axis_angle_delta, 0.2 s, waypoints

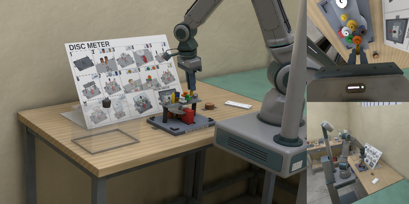R 402 109 142, -5 -20 -98, 97 -26 0, 11. Base. Camera -815 1323 631, 73 -61 -31, -63 -78 5

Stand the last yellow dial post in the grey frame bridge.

position: 0.0 0.0 -0.2; gripper: 0.8
